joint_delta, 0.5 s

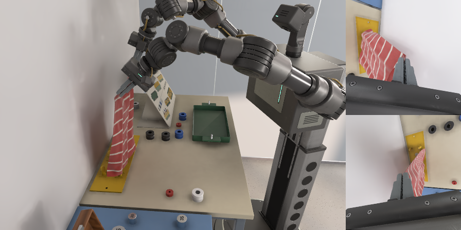R joints 136 6 -131 62 -73 33 -110, 678 -210 450, 38 -14 -91, -86 31 -41, 2. L joints 121 5 -109 58 -55 8 42, 766 41 434, 66 -25 -71, 66 -25 71, 2. Torso joints 774. Base. Camera 829 931 838, -24 -84 -49, -96 27 0

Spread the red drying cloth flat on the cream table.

R499501500500501499499499 L499500500499501500499498 B500500500
